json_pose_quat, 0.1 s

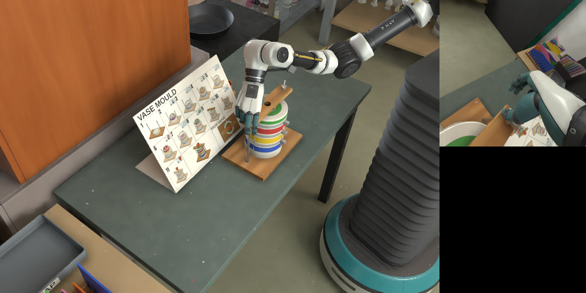R 605 -329 231, 0 0 -100, 79 61 0, 44, tips 18 17 125, 24 75 125, 6 75 125, -10 40 66, -22 39 59. Base. Camera 1290 367 1148, -43 -54 -72, -79 62 0
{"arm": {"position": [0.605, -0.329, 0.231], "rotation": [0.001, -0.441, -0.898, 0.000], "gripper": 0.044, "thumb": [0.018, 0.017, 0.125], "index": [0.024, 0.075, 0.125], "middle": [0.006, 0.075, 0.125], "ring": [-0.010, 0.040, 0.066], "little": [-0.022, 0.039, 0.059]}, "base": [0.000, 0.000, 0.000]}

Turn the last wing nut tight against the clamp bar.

{"arm": {"position": [0.622, -0.333, 0.231], "rotation": [0.000, -0.441, -0.898, 0.001], "gripper": 0.038, "thumb": [0.017, 0.022, 0.124], "index": [0.024, 0.076, 0.126], "little": [-0.021, 0.039, 0.058]}}
